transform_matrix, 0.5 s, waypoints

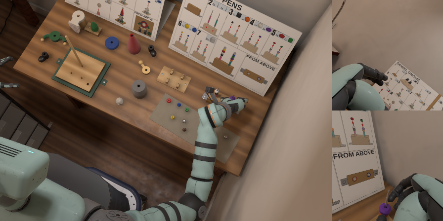R 632 -366 96, 51 25 -83, 44 -90 0, 16, tips 14 19 91, 14 59 91, 5 37 62. L 350 329 210, 72 -69 -1, -69 -72 -9, 81, tips 13 10 103, 18 -89 104, 3 -89 105. Base. Camera 141 -353 1368, 26 13 -96, 44 -90 -1
right matrix: 0.742 0.438 0.508 0.632 0.362 -0.899 0.246 -0.366 0.565 0.002 -0.825 0.096; gripper: 0.016; thumb: 0.014 0.019 0.091; index: 0.014 0.059 0.091; middle: 0.005 0.037 0.062
left matrix: -0.052 -0.690 0.722 0.350 -0.071 -0.718 -0.692 0.329 0.996 -0.087 -0.011 0.210; gripper: 0.081; thumb: 0.013 0.010 0.103; index: 0.018 -0.089 0.104; middle: 0.003 -0.089 0.105
base: 0.000 0.000 0.000

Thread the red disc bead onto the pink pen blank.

right matrix: 0.691 0.545 0.475 0.587 0.451 -0.838 0.306 -0.344 0.565 0.003 -0.825 0.086; thumb: 0.014 0.020 0.091; middle: 0.005 0.036 0.062
left matrix: -0.058 -0.691 0.721 0.350 -0.070 -0.718 -0.693 0.329 0.996 -0.090 -0.007 0.209
base: 0.000 0.000 0.001
